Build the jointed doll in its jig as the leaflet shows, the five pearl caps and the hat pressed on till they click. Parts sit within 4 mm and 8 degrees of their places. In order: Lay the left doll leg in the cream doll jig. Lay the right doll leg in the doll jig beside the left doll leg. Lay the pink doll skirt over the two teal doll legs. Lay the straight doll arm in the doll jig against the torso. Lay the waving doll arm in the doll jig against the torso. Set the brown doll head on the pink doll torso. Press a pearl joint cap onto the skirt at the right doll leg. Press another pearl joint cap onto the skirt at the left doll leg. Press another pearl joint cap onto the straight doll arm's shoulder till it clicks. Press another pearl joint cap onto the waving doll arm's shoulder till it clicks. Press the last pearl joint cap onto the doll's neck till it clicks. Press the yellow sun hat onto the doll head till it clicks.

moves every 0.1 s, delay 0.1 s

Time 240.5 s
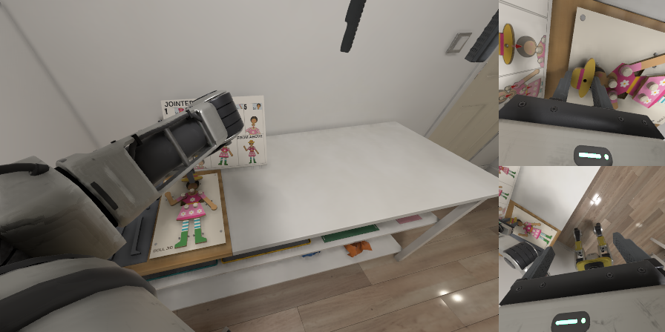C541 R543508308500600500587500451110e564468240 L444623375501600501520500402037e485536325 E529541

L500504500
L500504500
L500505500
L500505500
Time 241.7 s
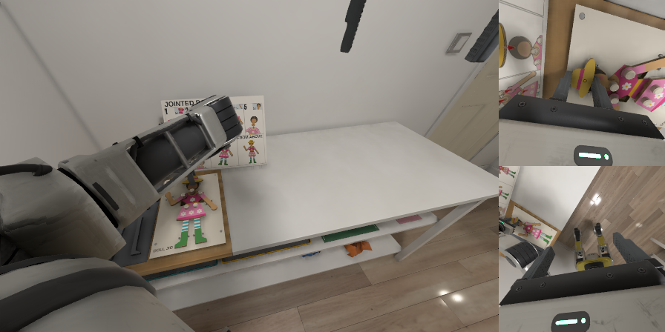C541 R543508308500600500587500451110e564468240 L444626375500600500520500402037e484537325 E529541

hold
L500500500500500500510
L500500500500500500509
hold
hold
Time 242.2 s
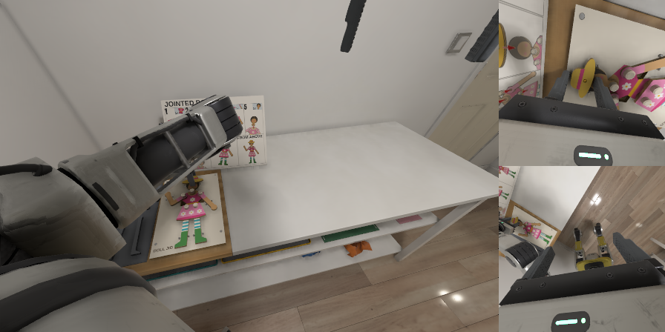C541 R543508308500600500587500451110e564468240 L444626375501600500520500402046e484537325 E529541

L500497500
L500492500
L500483500
L499474499
L496465495
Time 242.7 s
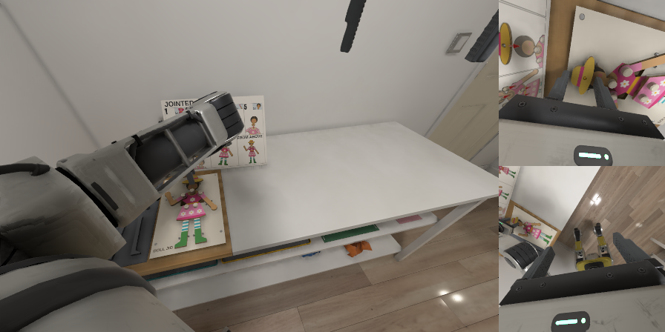C541 R543508308500600500587500451110e564468240 L444621375500600501520501402046e486533325 E529541

L492457488
L487457481
L483462475
L481469473
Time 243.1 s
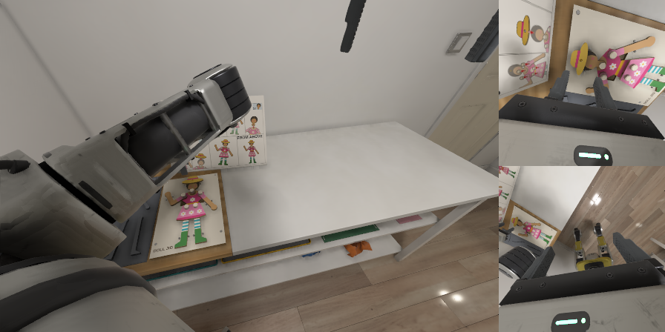C541 R543508308500600500587500451110e564468240 L441605370500600501520501402046e488524323 E529541

L483475474
L485480478
L488484483
L491489487
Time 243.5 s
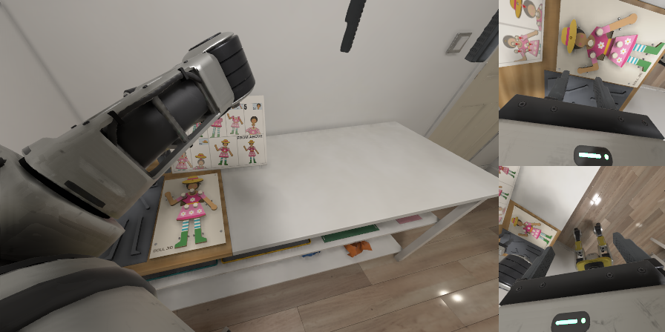C541 R543508308500600500587500451110e564468240 L433594360501600501520501402046e489515321 E529541

L494492491
L496496494
hold
hold
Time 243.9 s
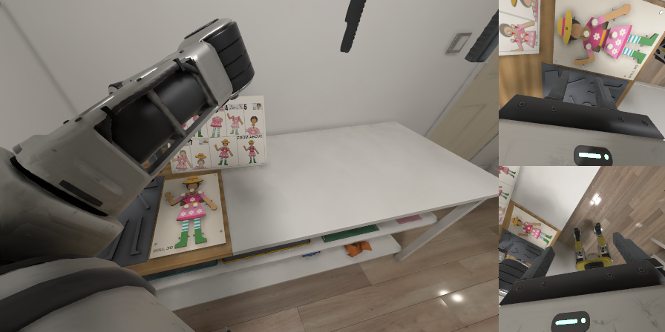C541 R543508308500600500587500451110e564468240 L430590355501600501520500402046e489512320 E529541

hold
hold
hold
hold
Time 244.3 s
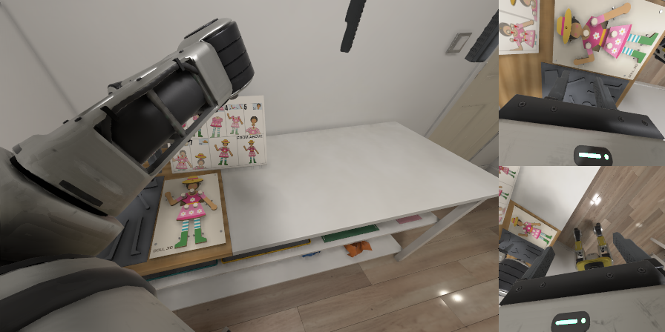C541 R543508308500600500587500451110e564468240 L430590355501600500520500402046e489512320 E529541

hold
hold
hold
hold
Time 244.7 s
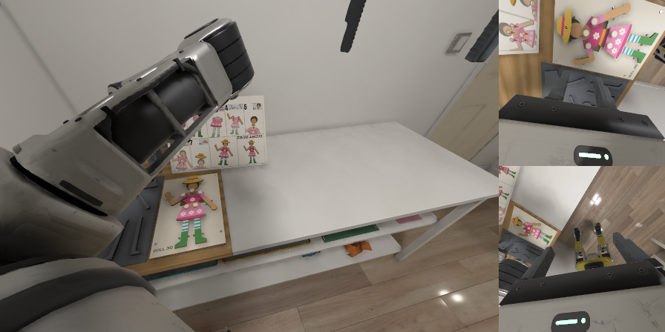C541 R543508308500600500587500451110e564468240 L430590355500600500520500402046e489512320 E529541

done
